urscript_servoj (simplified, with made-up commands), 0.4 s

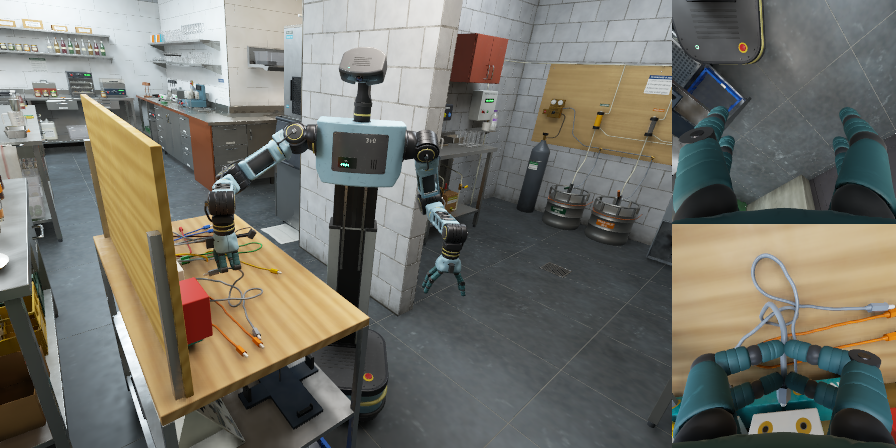R joints 35 51 -31 87 58 -98 -15, 491 -370 967, -1 1 -100, 84 54 0, 0, tips 19 -7 110, 19 8 110, -19 9 109, -19 -9 109. L joints -29 14 14 121 18 -95 -94, 272 339 834, 0 0 -100, 0 100 0, 112, tips 19 66 131, 19 -66 131, -19 -66 131, -19 66 131. Torso joints 814. Base. Camera 1418 -18 1540, -92 -4 -39, -6 100 5
right: servoj([0.6043, 0.8846, -0.5483, 1.5249, 1.0181, -1.7055, -0.2652])
right: rq_move(255)
right: set_thumb([0.019, -0.007, 0.110])
right: set_index([0.019, 0.008, 0.110])
right: set_middle([-0.019, 0.009, 0.109])
right: set_ring([-0.019, -0.009, 0.109])
left: servoj([-0.5022, 0.2430, 0.2361, 2.1144, 0.3211, -1.6535, -1.6415])
left: rq_move(0)
left: set_thumb([0.019, 0.066, 0.131])
left: set_index([0.019, -0.066, 0.131])
left: set_middle([-0.019, -0.066, 0.131])
left: set_ring([-0.019, 0.066, 0.131])
set_torso([0.814])
set_base([0.000, 0.000, 0.0000])

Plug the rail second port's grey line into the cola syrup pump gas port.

right: servoj([0.7303, 0.8108, -0.6105, 1.2679, 0.9739, -1.6420, -0.5630])
right: set_thumb([0.019, -0.004, 0.107])
right: set_index([0.019, 0.002, 0.106])
right: set_middle([-0.019, 0.003, 0.106])
right: set_ring([-0.019, -0.004, 0.106])
left: servoj([-0.5038, 0.2427, 0.2373, 2.1154, 0.3223, -1.6530, -1.6422])
set_base([0.000, 0.000, 0.0001])
